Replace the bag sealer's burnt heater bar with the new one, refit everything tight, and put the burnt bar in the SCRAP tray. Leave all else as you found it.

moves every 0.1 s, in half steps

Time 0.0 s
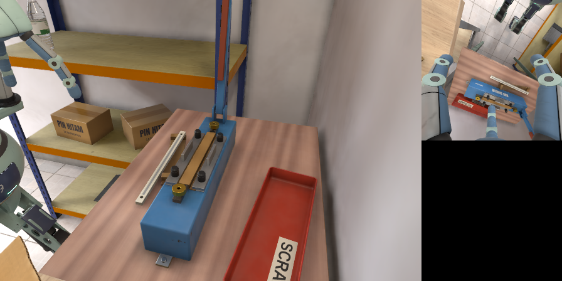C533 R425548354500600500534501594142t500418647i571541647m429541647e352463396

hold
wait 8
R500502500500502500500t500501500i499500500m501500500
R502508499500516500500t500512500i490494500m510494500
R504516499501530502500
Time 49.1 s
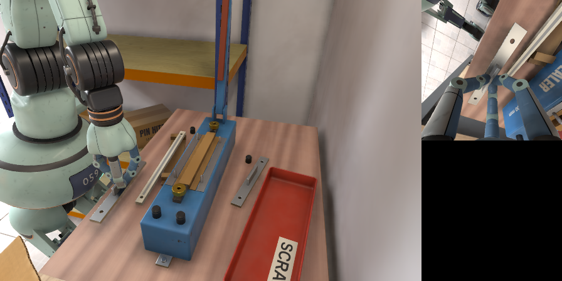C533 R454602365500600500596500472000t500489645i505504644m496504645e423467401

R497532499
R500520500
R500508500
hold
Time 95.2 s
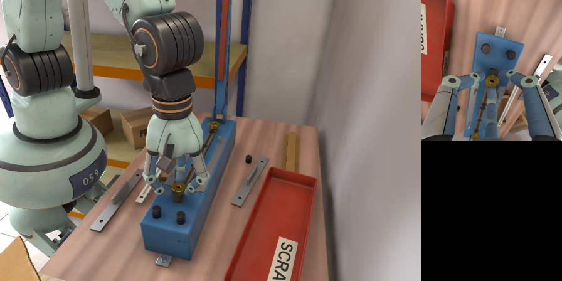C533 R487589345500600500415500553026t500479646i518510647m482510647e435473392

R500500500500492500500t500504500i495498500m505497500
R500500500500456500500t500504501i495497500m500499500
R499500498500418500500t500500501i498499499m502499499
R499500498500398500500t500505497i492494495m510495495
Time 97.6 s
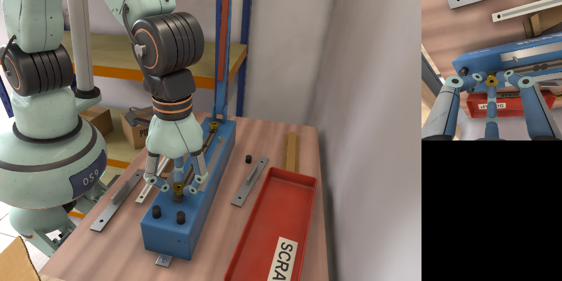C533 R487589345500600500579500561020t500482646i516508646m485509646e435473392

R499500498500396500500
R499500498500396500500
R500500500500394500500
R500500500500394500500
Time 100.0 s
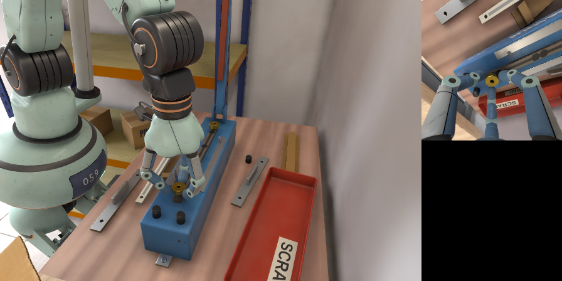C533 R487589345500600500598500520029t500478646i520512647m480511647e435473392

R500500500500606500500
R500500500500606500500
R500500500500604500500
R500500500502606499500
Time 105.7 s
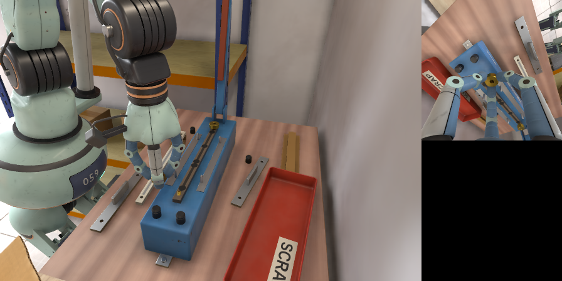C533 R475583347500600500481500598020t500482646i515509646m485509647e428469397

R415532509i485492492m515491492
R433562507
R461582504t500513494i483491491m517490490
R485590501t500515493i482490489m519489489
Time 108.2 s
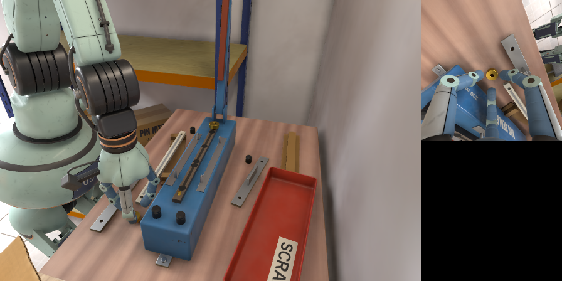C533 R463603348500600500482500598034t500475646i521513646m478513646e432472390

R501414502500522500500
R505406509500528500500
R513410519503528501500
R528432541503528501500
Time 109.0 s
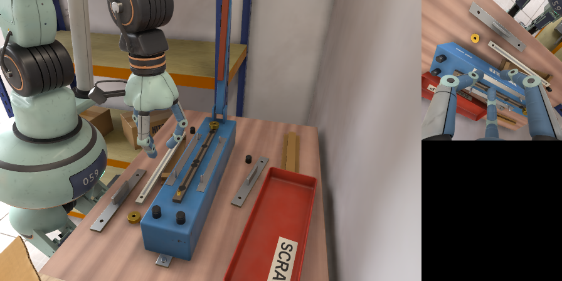C533 R477579368500600499524501597034t500475646i521513646m478513646e418465407

R558502582502530499500
R558502582502530499500
R558502582502528499500
R558502582502528499500
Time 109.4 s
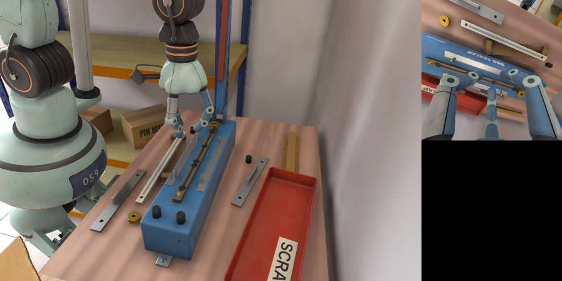C533 R489579385499600499544501590034t500475646i521513646m478513646e421466407

R558502582502528499500
R555504579502528499500
R551506574502526499500
R542514558502522499500
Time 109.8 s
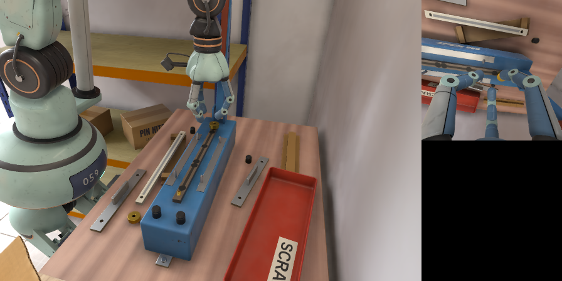C533 R500580400499600499560501580034t500475646i521513646m478513646e429468408

R530520541502516499500
R516514522502508499500
hold
hold
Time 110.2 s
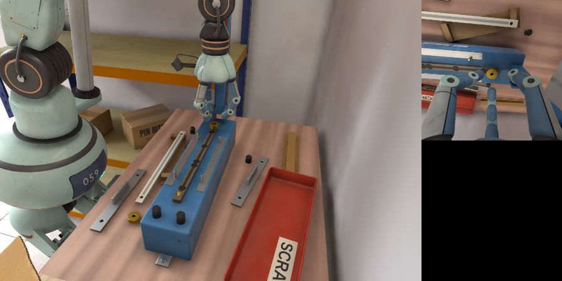C533 R504583405499600500566501575034t500475646i521513646m478513646e433469409

hold
R502518499
R502534499
R502534499
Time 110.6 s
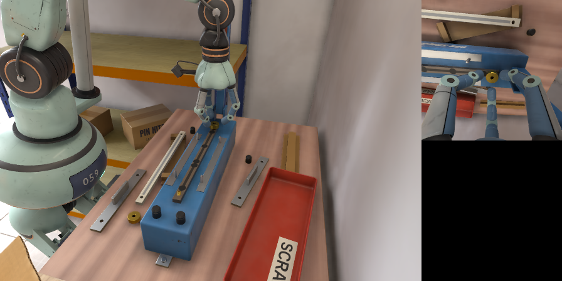C533 R504586405499600500566501576034t500475646i521513646m478513646e435470408

R500524500501502497500
hold
R498504501500500500500
hold
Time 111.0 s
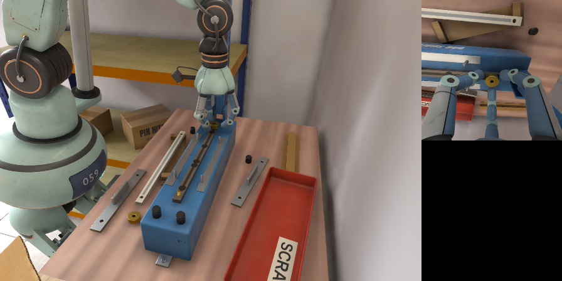C533 R504590405500600500566500575034t500475646i521513646m478513646e437471408

hold
R499500498515500495500t500505500i496497500m503498500
R499500496527500493500
R500498494519500494500t500505500m503498500
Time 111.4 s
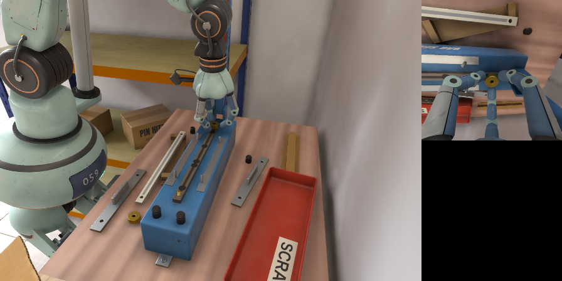C533 R504590405503599512566489574027t500479646i518511646m480511646e436471407

R501500497508500498500t500505500i496498500m504498500
R501500502t500505500i499500500
R501500502500496500500t500499500m504498500
R500500500499482498500t500501499i499499499m500499500
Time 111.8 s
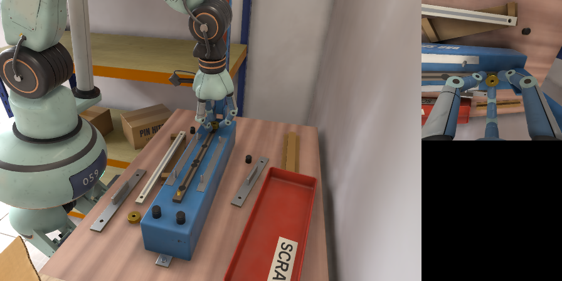C533 R504590405504599514564487576024t500481647i518510647m483510647e436471406

R500500500498468494500t500509496i489494495m509495496
R500500500498456492500t500517493i481489490m517490490
R500500500498450492500t500516492i481488489m518491489
R501500502498444492500t500514493i483488490m518492490
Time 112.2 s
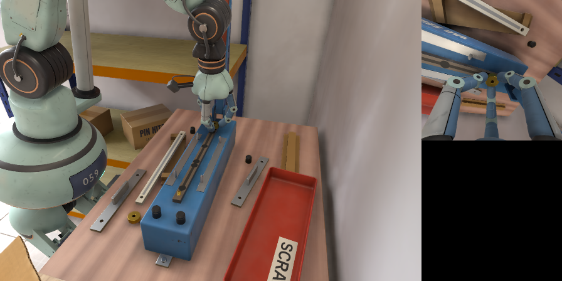C533 R504590405504599513539486591020t500483646i515510646m483508646e436471406

R501500502498438492500
R500500500497430490500t500515493i483487490m519491490
R500500500498422488500t500517492i481486488m521490488
R500498500498418488500
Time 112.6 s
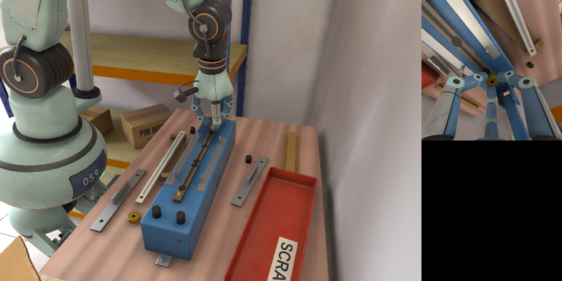C533 R504590405504599514479487597020t500483646i515510646m484508646e436471406

R500500500496418489500m522490487
R501500502496416489500t500517491
R501500502496418489500t500518490i480485487m523489486
R500500500496418489500t500516492i484487490m519491489
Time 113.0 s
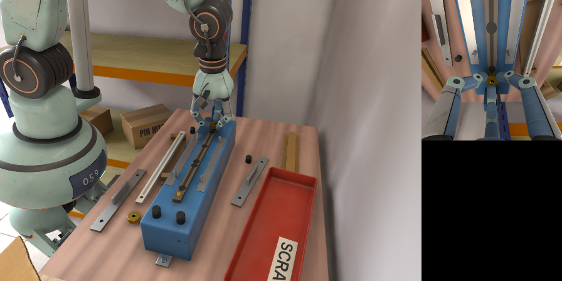C533 R504589405504599513426494567019t500483646i515509646m485508645e436471406

R500502500496422489500t500517491i482486488m520490488
R500504500498452492500t500519490i479485486m519490489
R500504500499482498500t500520489
Ri478484485
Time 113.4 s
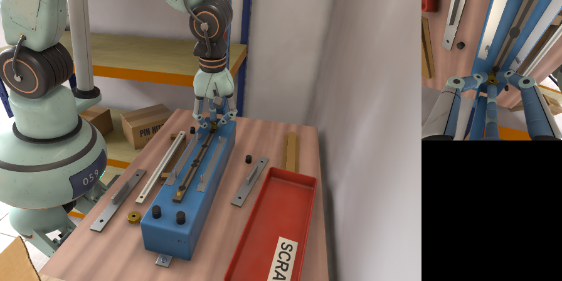C533 R504589405503599514409497542017t500483646i515509646m487508644e436471406

hold
R498504501500504500500t500516492i483488489m514492492
R499502498506516500500t500505498i494496497m505497498
R499500498511532501500t500499500i501501500m499501500
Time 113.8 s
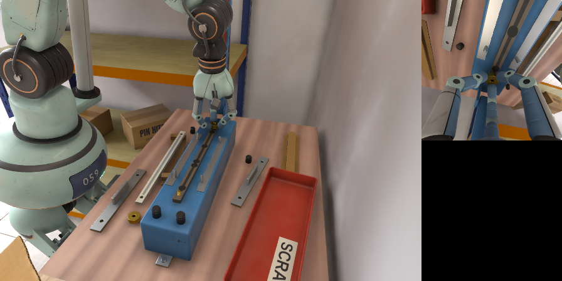C533 R504589405505598517413496548018t500482647i516509646m487508644e436471406

R499500498509562508500t500497500i503501500m497502500
R500500500506586517500t500495499i504502500m495503500
R501500502506598519500t500493499i505503500m493504501
R500500500506600519500t500495500i503502500m495502502
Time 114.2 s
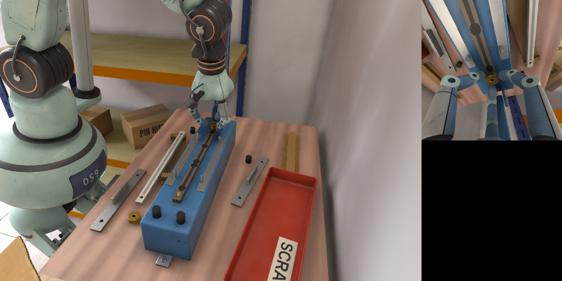C533 R504589405505598519451486586028t500477646i520511646m483511644e435471406

R500500500504600520500m496501502
R500500500504600520500
R500500500506600519500
R500500500506600519500m499501501
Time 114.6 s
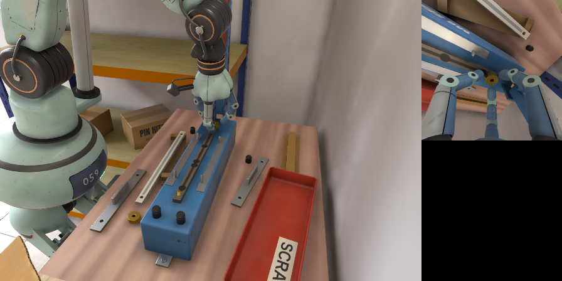C533 R504589405505598518535481592033t500474646i521512646m479512646e435471406

R500500500506600519500
R500500500506600519500
R500500500504600520500
R500500500504600520500
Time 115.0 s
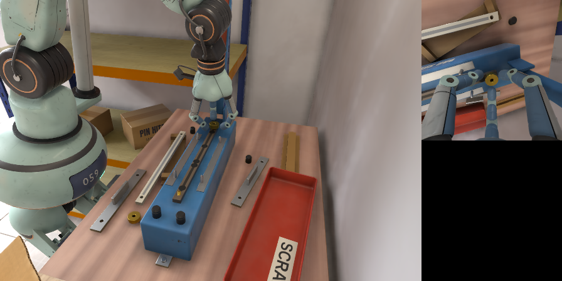C533 R504589405505598518590487542033t500474646i521511646m478513647e435470406

R500500500506600519500i501502501
R500500500506594517500
R500500500504558511500
hold
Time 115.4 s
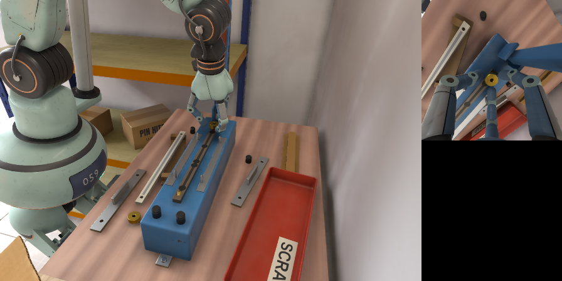C533 R504589405505598518599497489034t500474646i521512646m478513647e435470406

hold
R500500500500500500500
hold
Rt500505500i496498500m504497500
R501504502494500502500
R501506502489500504500t500505500m504497500
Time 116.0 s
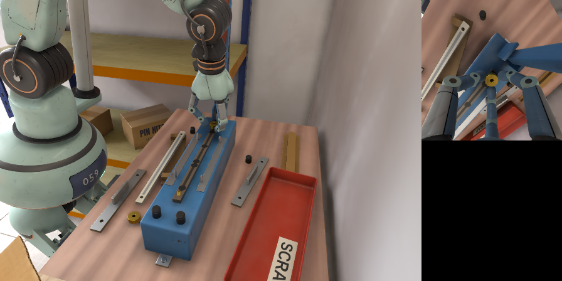C533 R504589405505598517599497489028t500478646i519511647m481511647e436471406

Rt500505500i496497500m505497500
R500502500497494499500t500505500i496498500m505498500
R499500498498456494500t500501500i499499500m501499500
R500500500496418489500t500506497i492495496m508496496
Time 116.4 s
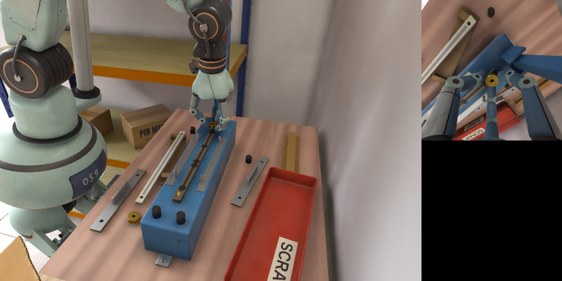C533 R504590405504599513599495511023t500481647i517511647m484509647e436471406

R500502500496400487500t500511494i485490491m515492491
R500500500495396485500t500515492i481488487m519490488
R500500500495394485500t500514493i481488488
R500498500496396487500i482488489
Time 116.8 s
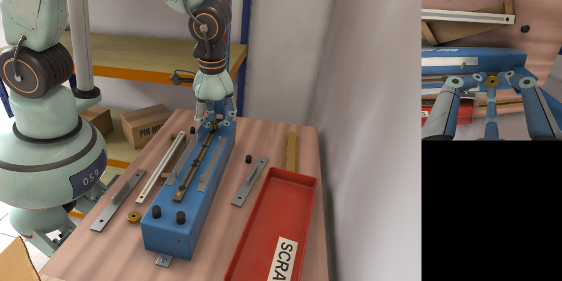C533 R504590405504599513569488571020t500483646i515510646m485508646e436471406

R500498500498396486500t500513494
R500500500497394484500i483487489m519491489
R500498500495396485500
R500498500495396485500
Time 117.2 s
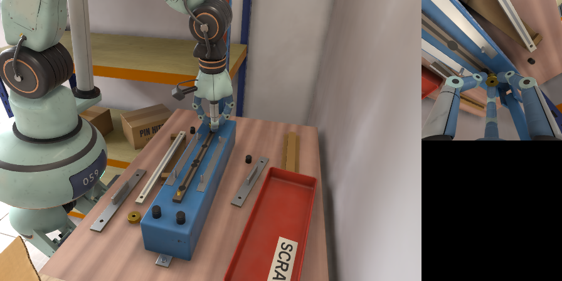C533 R504590405504599513488488598020t500483646i515510646m484508646e436471406

R499500498497396484500
R499500498498396486500
R499500498496396487500
R499500498496402487500i485487491
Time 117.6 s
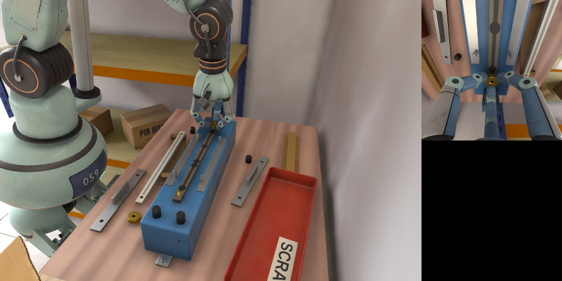C533 R504590405503599513427493568020t500483646i514510645m484508647e436471406

R500498500499438490500m521492488
hold
R499500498
hold
Rt500510495i489491494m516494492
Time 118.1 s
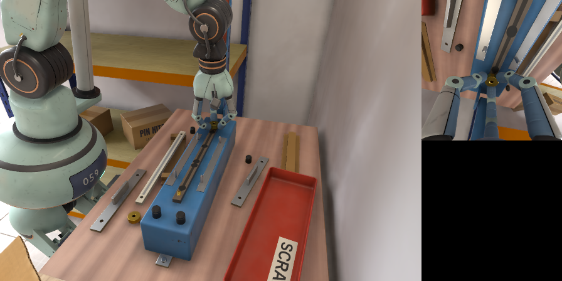C533 R504590405504599514411497546020t500482646i515509645m484508647e436471406

R499496498506508498500t500504499i496497499m506498498
R499494498511520501500t500499500i501500500m499500500
R499496498511552507500t500497500i502502500m497501500
R499498498507584515500t500495499i504503499m496502499
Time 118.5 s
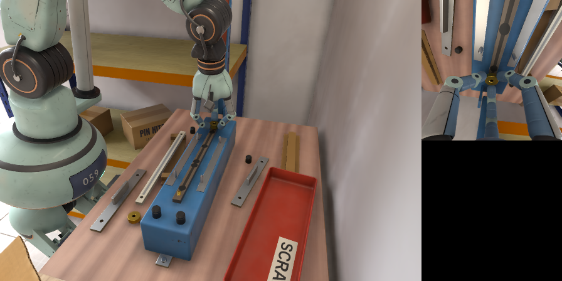C533 R504589405505598518422492562024t500480646i517510646m482510647e435471406

R500500500506598517500
R500500500506600519500t500498500i502501500m497502500
R500500500506600519500t500499500i502500501
R500500500504600520500i502500501
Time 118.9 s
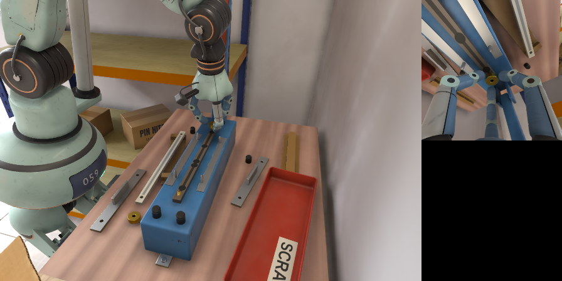C533 R504589405506598518487482598031t500476646i520512645m479511646e435470406

R500500500504600520500t500499501
R500500500506600519500
R500500500506600519500i501501501m500501500
R500500500506600519500
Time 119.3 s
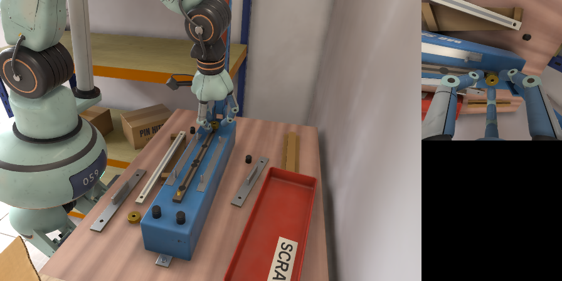C533 R504589405505598518559482578033t500475647i521512646m479512647e435470406

R500500500506600519500
R500500500506602519500
R501500502506600519500
R501500502506592519500
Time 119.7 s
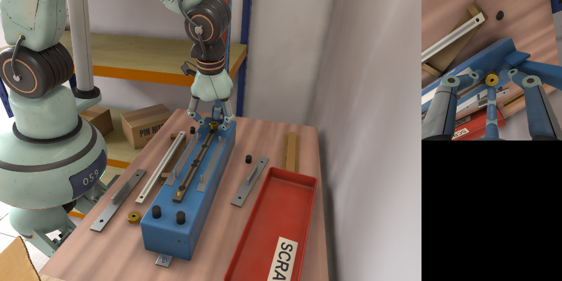C533 R504589405506598518599492515034t500475647i521512647m479513647e435470406

R500500500504558511500
R502500499501522504500
hold
hold
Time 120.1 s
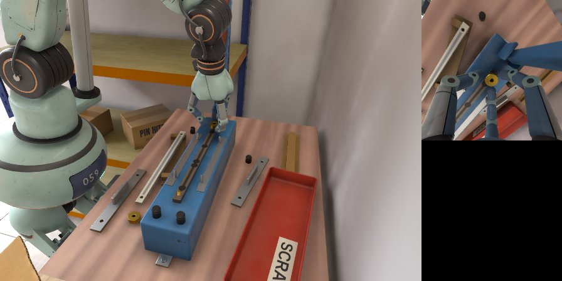C533 R504589405505598519599497488033t500475647i521512647m479513647e435470406

R500504500494500502500t500506500i496497500m504497500
R500506500489500504500
Rt500506500i495497500m504497500
R500500500496492499500t500506500i495497500m505497500
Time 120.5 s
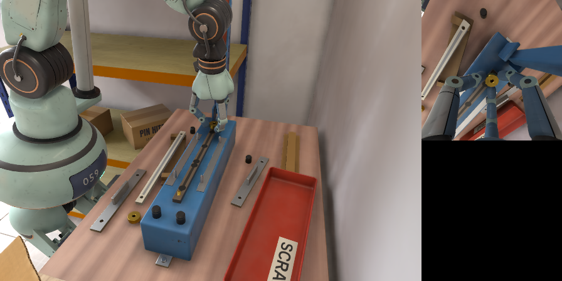C533 R504590405504599514599498489025t500481647i518510647m482510647e436471406

R500500500498456492500t500501500i500500499m505498500
R500500500496418489500t500500499i500500499m505497500
R500500500496398487500t500508496i491494496m507496496
R500500500496396487500t500514494i483490492m514493492
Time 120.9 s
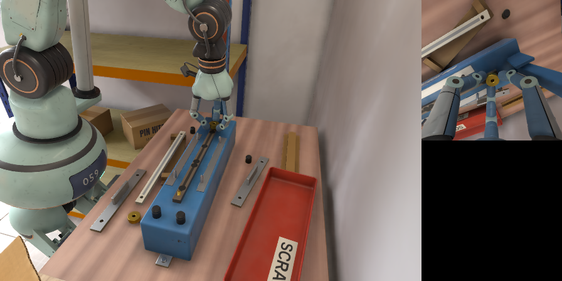C533 R504589405504599513591491540022t500482647i518511647m484507648e436471406

R500500500496396487500t500518492i478486488m520491488
R500500500495394485500i480485488m520492488
R501500502497396484500i480484488m521493488
R501500502498396486500t500515493i481484488
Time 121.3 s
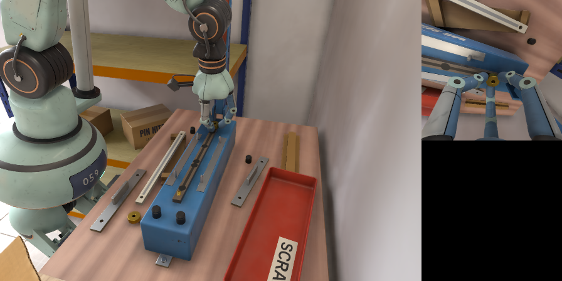C533 R504590405504599513536486592020t500484646i516512647m484506647e436471406

R500500500496396487500m522494488
R498500501495396485500
R499500503495396485500
R499500503495394485500t500514493m523495487
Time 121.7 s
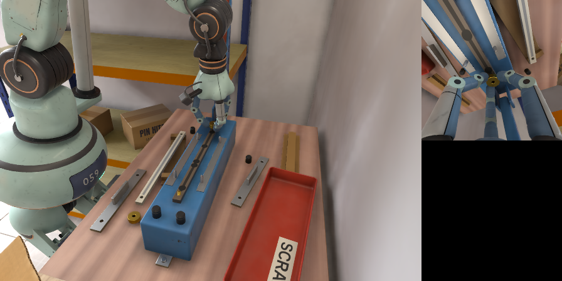C533 R505590405504599513459490591019t500485646i517509646m483507647e436471406

R496500501498396486500
R496500501498404486500
R496500501498440492500
R496498499499478498500i480489489m524495487
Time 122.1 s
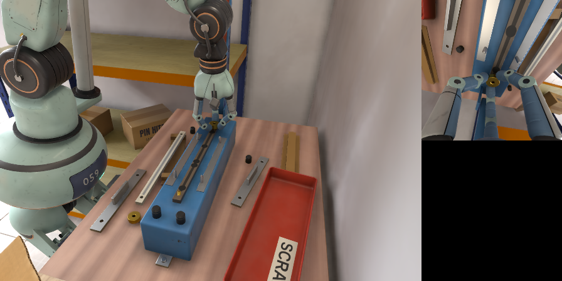C533 R505590405504599513413497550019t500484646i517508646m483507647e436471406

hold
hold
R496496499506508498500t500511495i485492493m519496491
R495494497513520500500t500504498i495497498m507499497
